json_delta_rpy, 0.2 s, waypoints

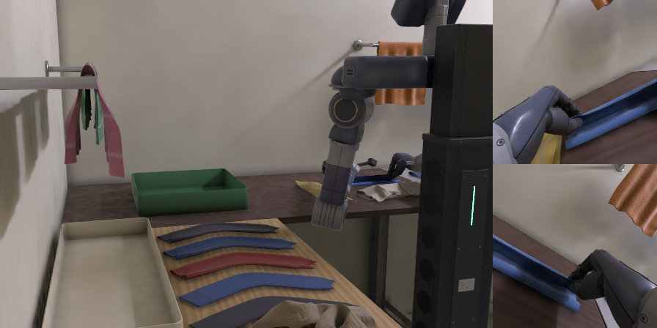R 551 -196 31, 64 12 -76, 77 0 64, 0, tips 13 38 125, 21 50 125, 4 53 125, -13 50 122, -28 53 110. L 552 23 34, 62 -26 -74, -77 0 -64, 0, tips 15 -38 125, 22 -53 126, 4 -53 125, -13 -52 122, -28 -52 109. Base. Camera -1286 880 468, 95 -26 -19, -26 -96 0

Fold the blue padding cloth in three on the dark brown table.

{"right": {"position": {"x": -2.2, "y": -0.2, "z": 2.4}, "grip": 0.16, "thumb": {"thumb_x": 1.4, "thumb_y": -6.2, "thumb_z": -0.7}, "index": {"index_x": 0.0, "index_y": 13.0, "index_z": 0.0}, "middle": {"middle_x": 0.0, "middle_y": 10.0, "middle_z": 0.0}, "ring": {"ring_x": 0.0, "ring_y": 9.1, "ring_z": -0.1}, "little": {"little_x": 0.4, "little_y": 10.8, "little_z": 0.0}}, "left": {"position": {"x": -1.0, "y": 0.3, "z": 1.4}, "grip": 0.17, "thumb": {"thumb_x": 0.0, "thumb_y": 7.0, "thumb_z": -1.0}, "index": {"index_x": -1.0, "index_y": -11.0, "index_z": -1.0}, "middle": {"middle_x": 0.0, "middle_y": -10.0, "middle_z": 0.0}, "ring": {"ring_x": 0.6, "ring_y": -10.3, "ring_z": -0.2}, "little": {"little_x": 0.2, "little_y": -10.4, "little_z": 0.0}}, "base": {"forward": -0.1, "left": 0.0, "turn_left": 0.0}}
